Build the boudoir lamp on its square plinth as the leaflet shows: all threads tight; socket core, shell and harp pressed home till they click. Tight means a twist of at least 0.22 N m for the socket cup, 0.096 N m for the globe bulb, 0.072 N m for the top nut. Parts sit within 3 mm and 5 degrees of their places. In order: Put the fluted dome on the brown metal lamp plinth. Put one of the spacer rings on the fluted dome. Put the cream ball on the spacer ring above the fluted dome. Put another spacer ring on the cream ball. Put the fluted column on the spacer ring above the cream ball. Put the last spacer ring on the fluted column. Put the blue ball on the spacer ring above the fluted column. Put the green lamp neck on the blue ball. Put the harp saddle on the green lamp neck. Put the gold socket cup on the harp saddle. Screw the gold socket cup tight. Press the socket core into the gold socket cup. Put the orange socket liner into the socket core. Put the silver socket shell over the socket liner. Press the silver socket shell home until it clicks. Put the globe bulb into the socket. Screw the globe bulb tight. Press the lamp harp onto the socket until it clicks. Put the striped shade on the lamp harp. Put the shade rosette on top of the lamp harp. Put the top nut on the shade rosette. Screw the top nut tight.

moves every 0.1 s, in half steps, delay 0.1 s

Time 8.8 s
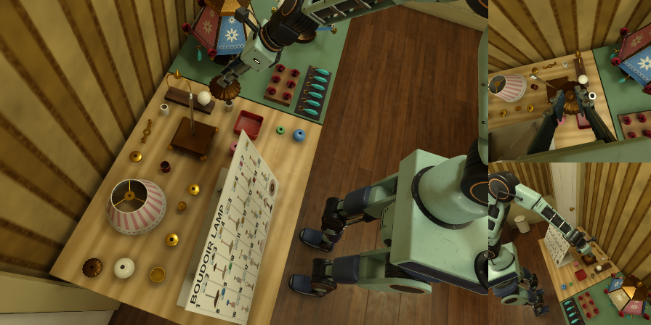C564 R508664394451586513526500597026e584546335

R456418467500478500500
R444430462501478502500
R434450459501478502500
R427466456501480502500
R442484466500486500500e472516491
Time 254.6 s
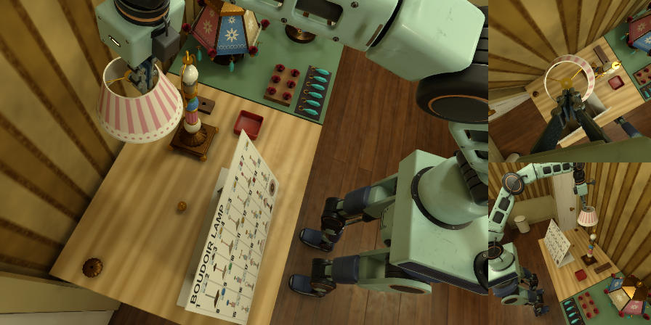C564 R471608344481597515561500579001e567554307

R546444570499514498500
R551462582499514498500e511490528
R553486585498514497500
R548516581498514497500
R543540572498512497500
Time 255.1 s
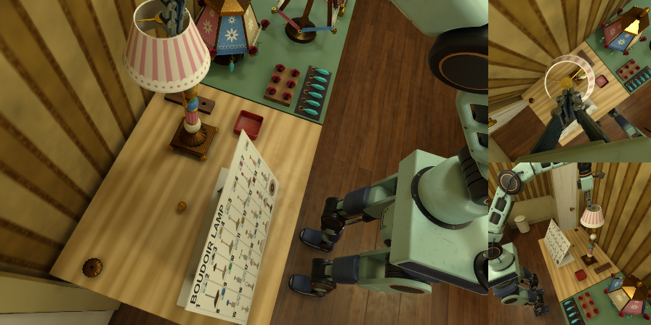C564 R485598365484598516571500570001e571551314

R526562547499508498500
R511580519
R501584502502502499500
R499580498
R499564498
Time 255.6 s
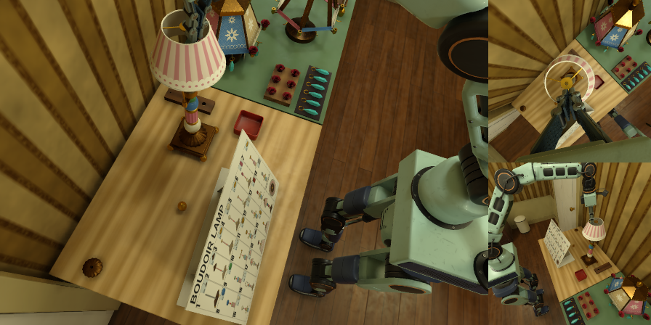C564 R490615374487598516575500566001e572549314

R500546500
R500522500
R499506498
hold
R500500500
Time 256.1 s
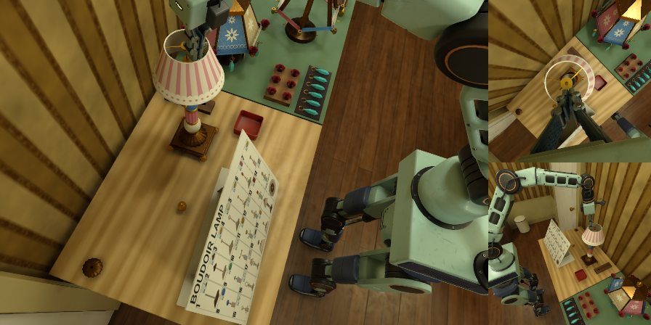C564 R489625374487598516575499566001e572550313

R500502500
R500512500
R500520500
R500520500
R499514498
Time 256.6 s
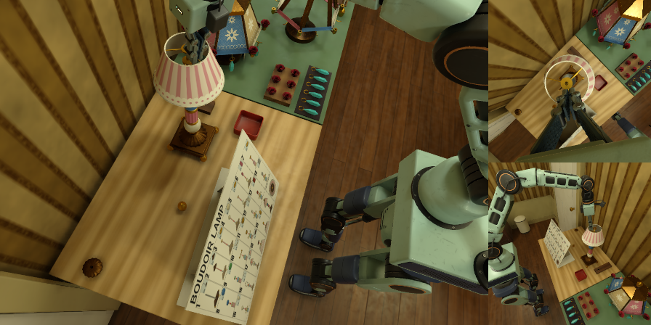C564 R489628374487598516575499566001e571550313

R500508500
hold
hold
R500498500
hold
hold
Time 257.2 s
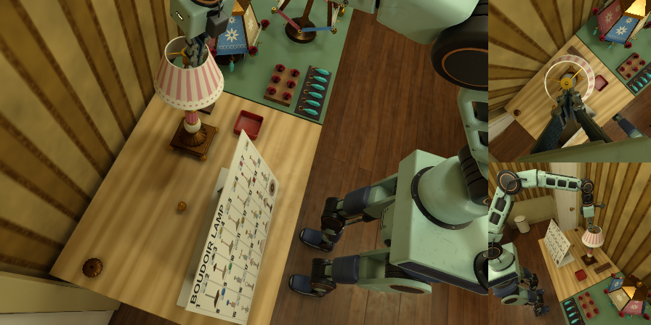C564 R489630374487598516575499566001e571551313

R500512500
R500524500
R500526500
R500520500
hold
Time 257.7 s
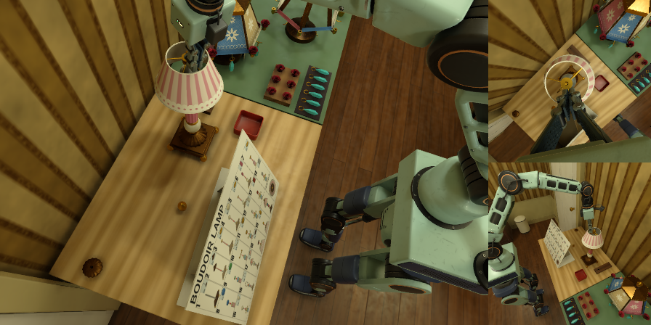C564 R489634374487598516575499566001e570551313

R499504498
hold
R500500500
R500500500500500500510
R500500500500500500507
hold
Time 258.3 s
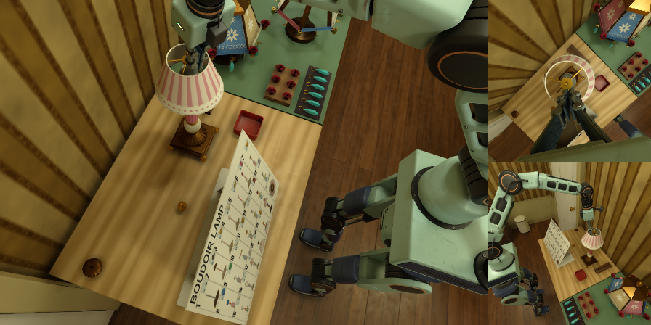C564 R489635374487598516575499566001e570551313

hold
R500498500
R500482500
R497466495500498500506
R486458467501490502500e507490480
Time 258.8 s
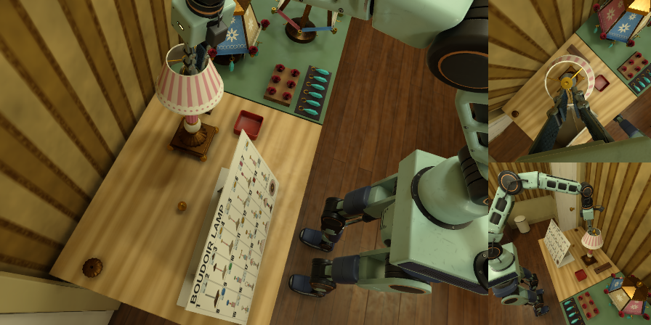C564 R489634374487598516575499566013e570551313

R472462438505484504511e513486465
R460484417507480508500e512488461
R454506411507476508504
R451526413507476508500
R449542418507478508503
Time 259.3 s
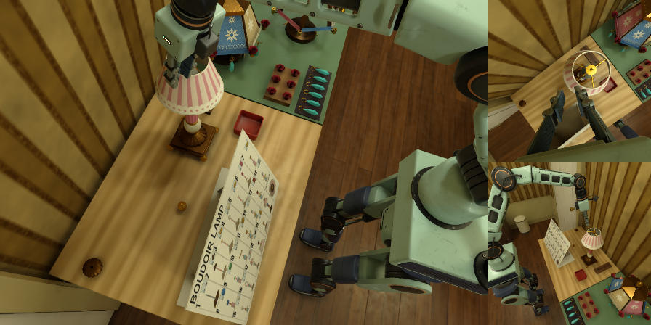C564 R480628354478596518562500578029e573549303

R452554424504478507500
R452562426504478507500
R454566434505480509503
R454570434503480510505
R455572436502480508500
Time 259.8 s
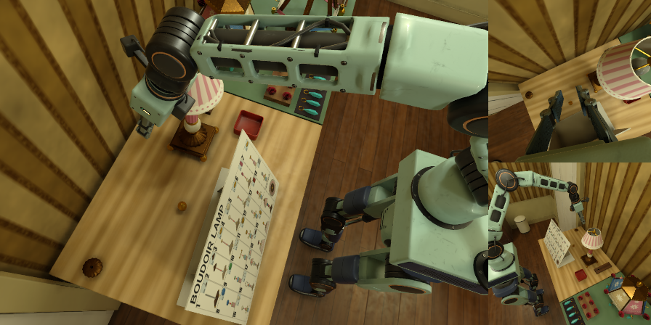C564 R466644334468593517545499589037e568554296

R457572439502480508503
R457572439502480508500
R457576439502480508500
R455576440501482511500
R456576442501482511505
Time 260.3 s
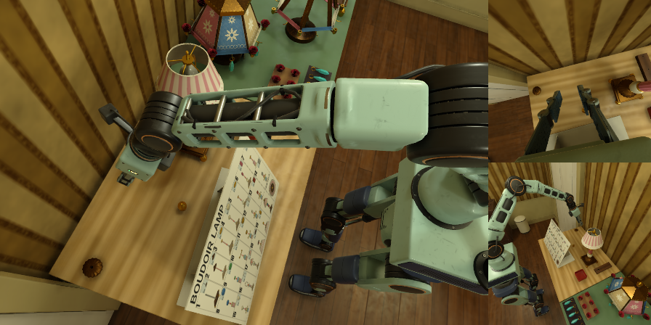C564 R454665317459590513528499596040e559565292

R457576444500480509500
R456578442500480509503
R455576445500482509500
R457576444500482509503
R457576444500480509500
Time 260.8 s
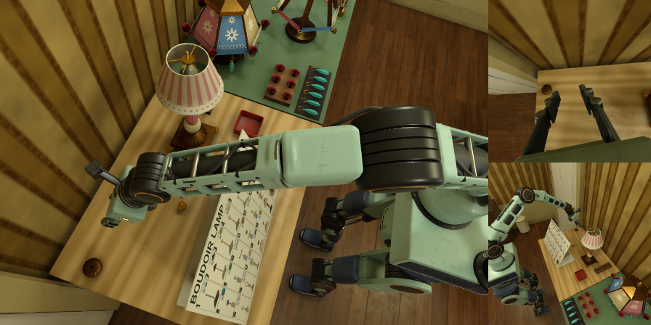C564 R441686301451587506511500599050e550581290

R456576442500480509504
R457576444499482510500
R457576444499482510505
R458574446498482508500
R460568449498482508500
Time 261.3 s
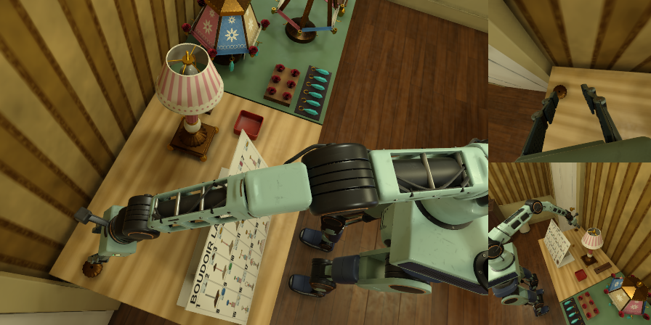C564 R431705287445583498495499600061e544600290

R468552463499486507500
R477534476498490505500
R488514486
R496504497498500501503
hold
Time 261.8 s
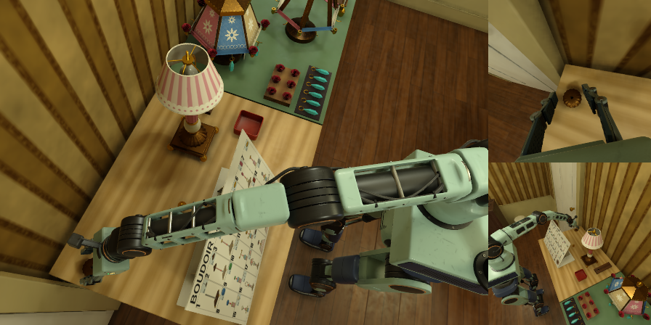C564 R423718277442581490484500599061e542620291

hold
hold
hold
R498518501
R497534502
R498538501
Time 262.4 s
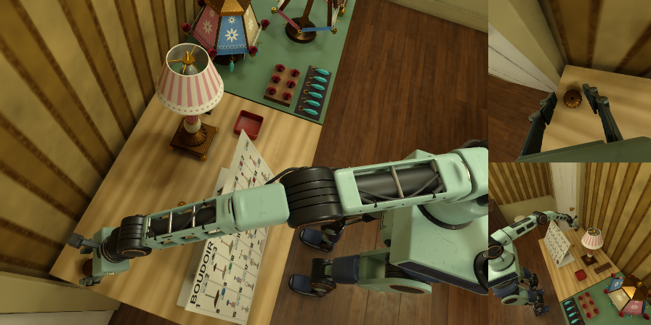C564 R423719277441580490484500599064e542622291

R500526500501500502500
R500514500
hold
hold
R500500500500500500483
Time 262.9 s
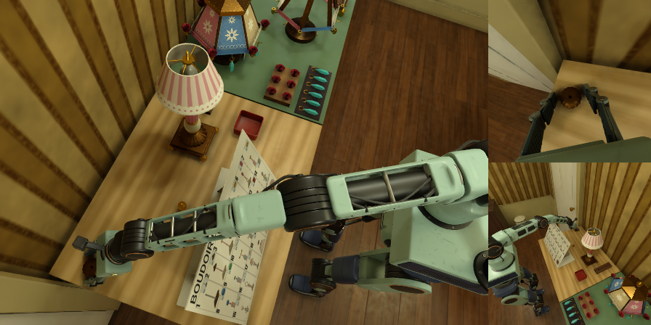C564 R423725278441580491484500599064e542629291

hold
hold
hold
hold
hold
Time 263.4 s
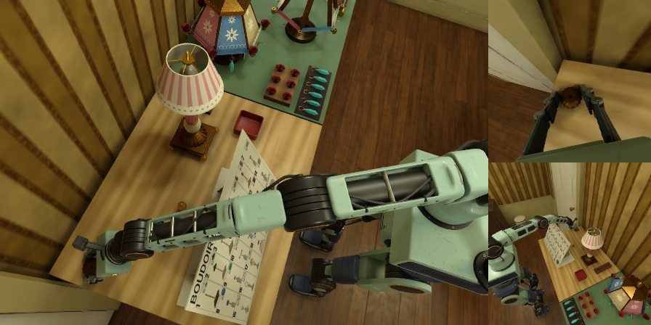C564 R423725278441580491484500599051e542629291

R500500500500500500495
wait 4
R500480500
R503458505
R511434519
R523422537
R533414550499502498500
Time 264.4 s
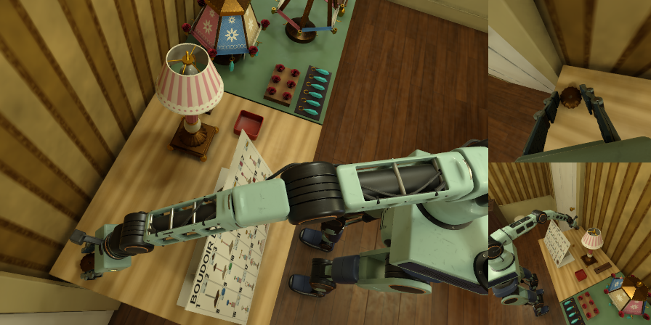C564 R425712282440580491484500599051e542610294

R539416556
R539418561
R539420565
R539424565499502498500
R540422567
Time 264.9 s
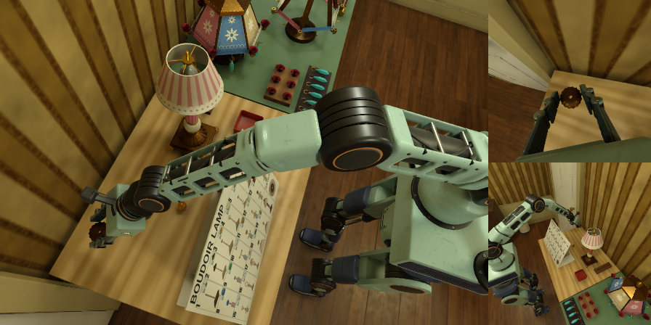C564 R436690299440580492486500599051e549581307

R542422566
R540422567502502499500
R540424567e545434532
R540426567e548440533
R539424570499502498500
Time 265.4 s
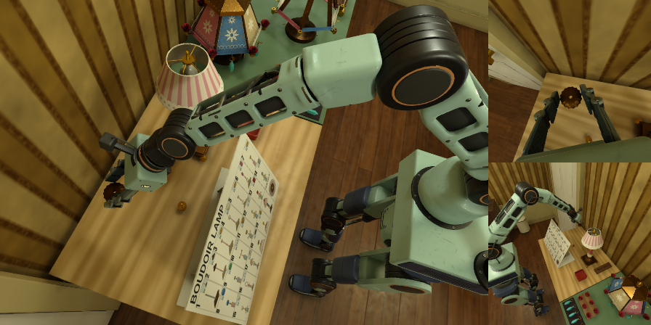C564 R447671315440580493487499599051e559565316

R541424569
R540424567
R539424570500502500500
R540426567
R540426567
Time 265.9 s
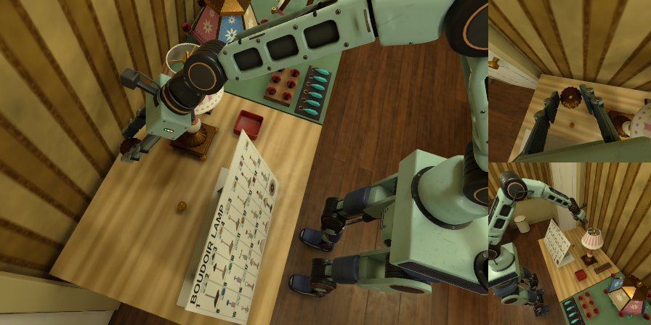C564 R458650334440580494489500599051e574551325

R542426570500502500500
R542430570
R543430572
R544432574499502498500
R544440578
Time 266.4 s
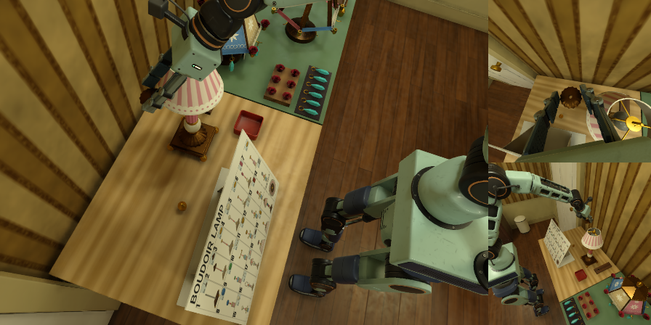C564 R472628355440580494490500600051e591541331

R546448582500502500500
R549464583
R549478583500502500500
R535496563500502500500
R523504545
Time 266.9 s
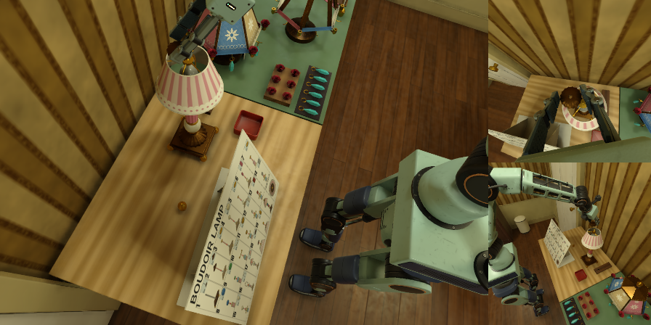C564 R484619375440580495492500600051e598539335

R510504522
hold
R500500500502502499500
hold
hold
